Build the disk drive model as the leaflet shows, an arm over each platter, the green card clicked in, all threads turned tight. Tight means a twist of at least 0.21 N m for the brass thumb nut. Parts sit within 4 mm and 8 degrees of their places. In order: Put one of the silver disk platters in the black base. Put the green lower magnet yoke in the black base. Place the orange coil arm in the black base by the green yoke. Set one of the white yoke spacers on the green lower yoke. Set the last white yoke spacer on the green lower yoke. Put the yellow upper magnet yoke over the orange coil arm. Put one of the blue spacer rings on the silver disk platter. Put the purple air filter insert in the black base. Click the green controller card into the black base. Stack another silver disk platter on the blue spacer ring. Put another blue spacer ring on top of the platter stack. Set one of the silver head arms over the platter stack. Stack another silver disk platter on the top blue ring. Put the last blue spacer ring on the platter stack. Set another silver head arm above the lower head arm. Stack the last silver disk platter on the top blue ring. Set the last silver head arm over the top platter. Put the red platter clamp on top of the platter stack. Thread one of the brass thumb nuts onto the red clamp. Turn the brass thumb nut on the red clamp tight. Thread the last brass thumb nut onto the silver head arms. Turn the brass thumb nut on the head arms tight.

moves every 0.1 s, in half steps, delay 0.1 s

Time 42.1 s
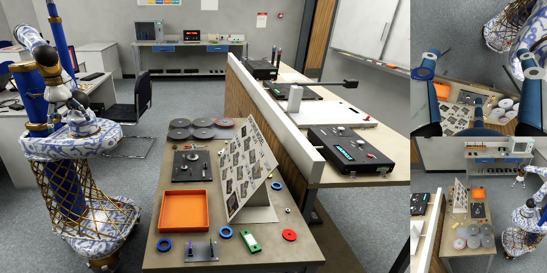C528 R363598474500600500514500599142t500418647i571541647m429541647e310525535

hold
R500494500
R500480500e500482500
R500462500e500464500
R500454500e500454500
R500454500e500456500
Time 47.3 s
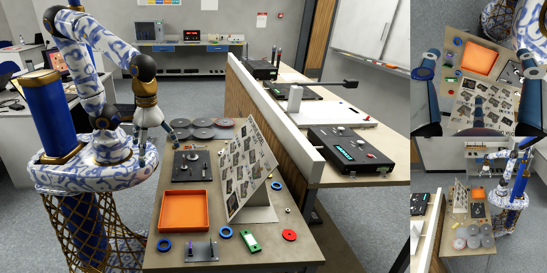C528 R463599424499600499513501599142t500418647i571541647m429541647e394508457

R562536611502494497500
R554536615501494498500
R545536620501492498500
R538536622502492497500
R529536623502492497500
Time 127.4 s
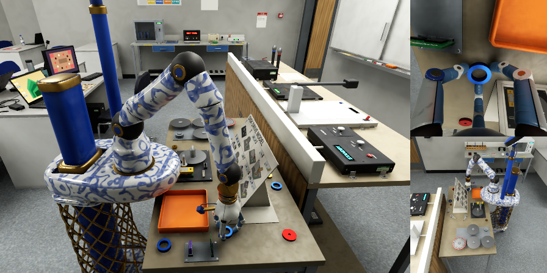C528 R520672402500600500535500594043t500472646i527516646m475515646e489536421

R498496499t500501500i499500500m501499500
R497476500t500504498i494497498m506496497
R493452505t500509496i489493496m511493495
R483426522t500511496i486492495m514492494e459446542
R472416544
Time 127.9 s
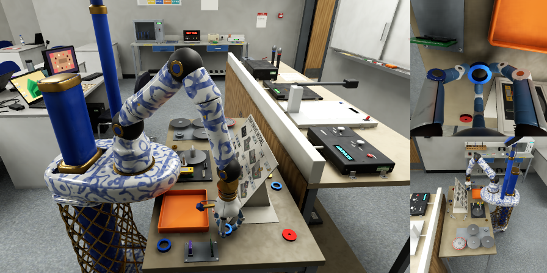C528 R519666403500600500535500594040t500474646i526515646m476514646e484529426

R464426577
R462444602502498501500i488493495
R465460618
R471470623
R474476625502498501500
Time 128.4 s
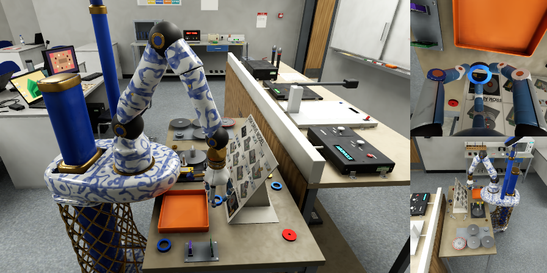C528 R509650426501600500534500594039t500474646i525515646m476514646e470516443

R477478628502496501500
R477480628
R479482629
R478482631502498501500
R478484631
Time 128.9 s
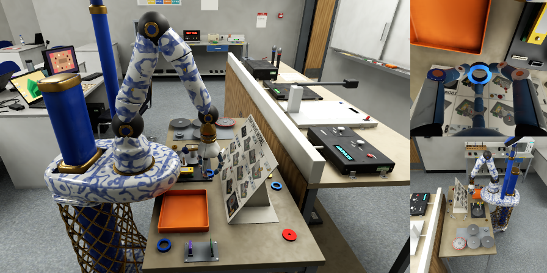C528 R503644462500600499532501595039t500474646i525515646m476514646e460512457

R476486629
R474488628502498501500
R472492628
R469496629504496501500
R463502627e495512555
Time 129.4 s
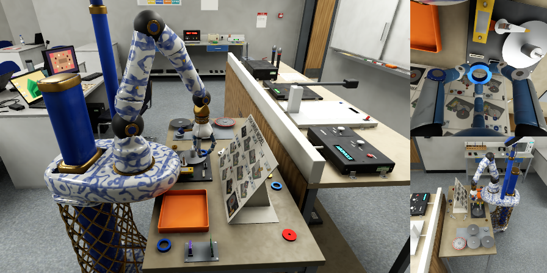C528 R495642495500600499531501595039t500474646i525515646m476514646e457513468

R461508620
R459516606
R466522581
R477524548
R487520523
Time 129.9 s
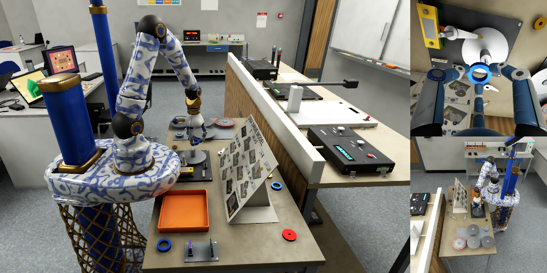C528 R486646518500600499530501595039t500474646i525515646m476514646e457517481

R497510507m512492495
R499504502
hold
hold
hold
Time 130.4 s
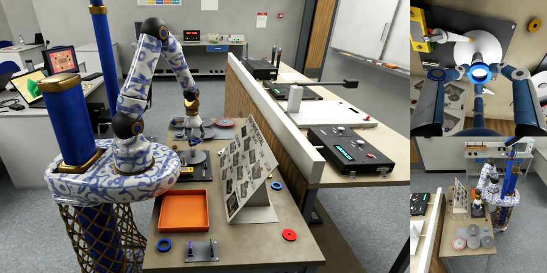C528 R485648519500600500530500595039t500474646i525515646m476514646e457517482

hold
hold
R501498498
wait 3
R497504495
R493510492
R495524493
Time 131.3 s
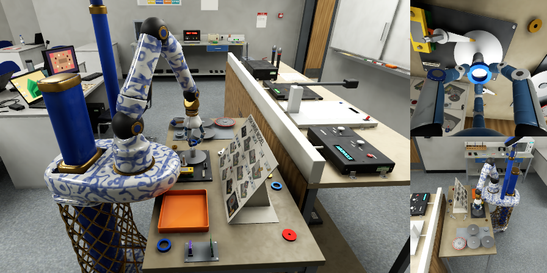C528 R485648518500600500530500595039t500474646i525515646m476514646e457518482

R498534496
R500532500
R500520500
R498512499
R500508500
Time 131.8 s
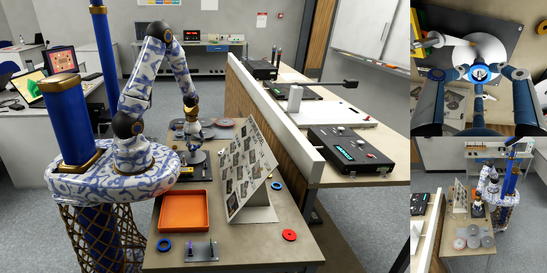C528 R485655517500600500530500595039t500474646i525515646m476514646e461521486

R500504500
hold
hold
R500500500
R500502500
R500512500
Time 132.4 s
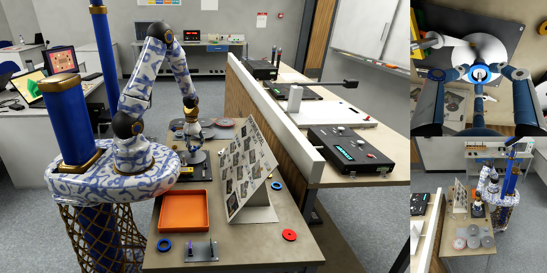C528 R485656518500600500530500595039t500474646i525515646m476514646e461521487

R500524500
R500536500
R500540500
R500534500
R500524500
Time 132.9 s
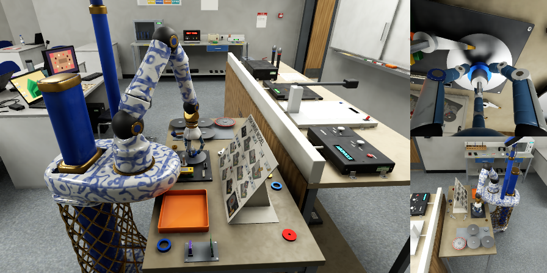C528 R485664518500600500530500595039t500474646i525515646m476514646e466526492

hold
hold
Rt500508498i491494497m509494497
Rt500503499i497498499m503498499
R498498499t500499500i501500500m499500500
R500496497i501501500m499501500
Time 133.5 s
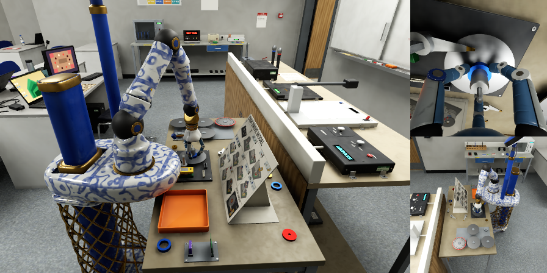C528 R485666518500600500530500595041t500473646i526515646m475514646e466527493

R500492500t500498500i501501500m499501500
R500488500t500498500i502501500m498501500
R500482500t500493500i505503500m495502500
R500478500m495502500
R500480500t500495500i502501500
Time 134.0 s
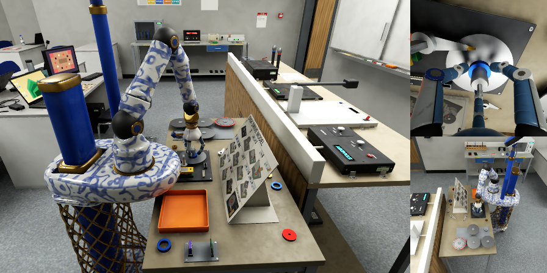C528 R485663517500600500530500595050t500468646i530517646m472516646e464525491

R500484500m498501500
Rt500499500m499501500
R500496500
hold
hold
R500484500t500503500i498499500m502499500
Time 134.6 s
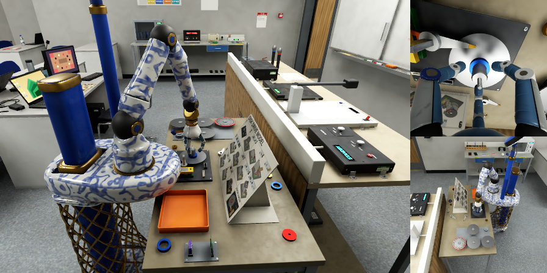C528 R484660517500600500530500595056t500464647i531518646m469518647e463523489

R501466498t500508500i493496500m507496500
R504438495t500512500i490494500m510494500
R510418487t500510500i491494500m510495500
R527418466498504499500t500506498i493496497m508496497
R543434440497508500500t500501500i499499500m501499500
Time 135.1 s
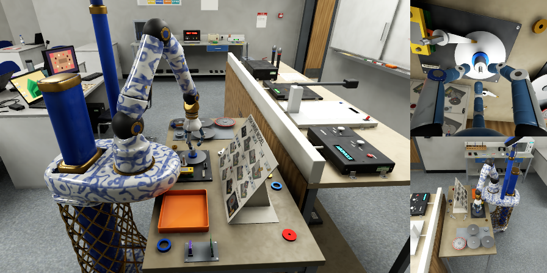C528 R486646516500600501530499595033t500476646i522512646m478513647e456515477

R553460414499520502500t500502499i498499499m503498499
R554482394499530502500t500509497i490494496m510494496
R547496384499536502500t500499501i501501501m499501501
R541502379498538499500t500504499i495497498m505497498
R530506376498538499500t500496502i505503503m495503503
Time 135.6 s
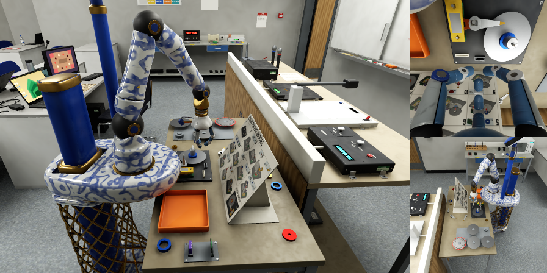C528 R500639488500600501554500584023t500480645i517510645m484510645e456512465

R521508374498538499500t500498501
R514508373497536500500
R507508373497536500500
R501510373497538500500
R496510371498538499500
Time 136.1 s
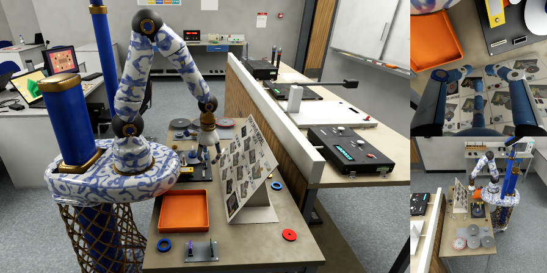C528 R504641459500600501576500565028t500478646i520511646m481511647e458511455

R489510373497538500500
R483512374497538500500e518506474
R480514374497538500500
R477514374497536500500
R473516376497536500500
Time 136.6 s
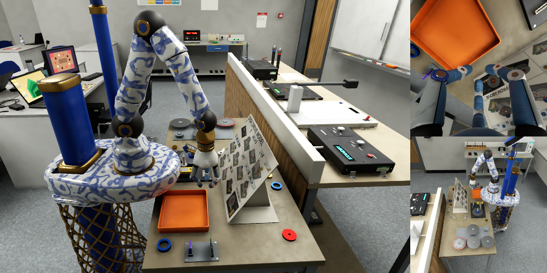C528 R501644427500600501594500535029t500478646i520511646m481511647e462513446

R471520377497536500500
R469526378497534500500
R470532381497530500500
R473538399499518502500
R478538418499508502500
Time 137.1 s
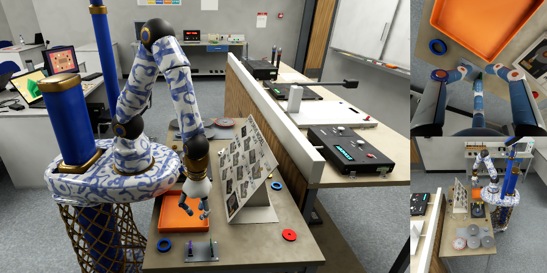C528 R493651394500600501600500506029t500478646i520511646m481511647e471519430

R487532446
R492524471
R496514489
R500504497498500499500
hold
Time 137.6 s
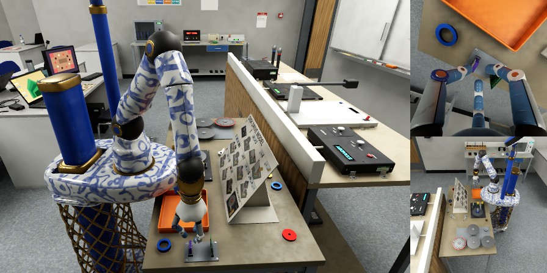C528 R491657386499600500600501505029t500478646i520511646m481511647e474523422

hold
R498512493
R494524488
R496538489500502500500
R497544495
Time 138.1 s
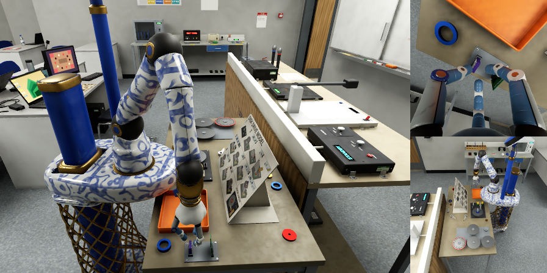C528 R491660384500600500600500505029t500478646i520511646m481511647e475526418

R500538497
R498528499
R500514500
hold
hold
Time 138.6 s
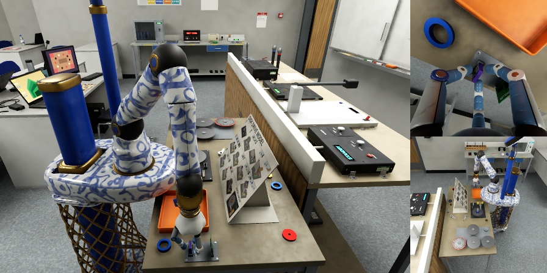C528 R490667384500600500600500504029t500478646i520511646m481511647e477530414

hold
Rt500504500i496498500m504497500
R500500500500502500500
Rt500505500i496498500m505497500
Rt500504500i496497500m505497500
Rt500504500i496498500m505498500
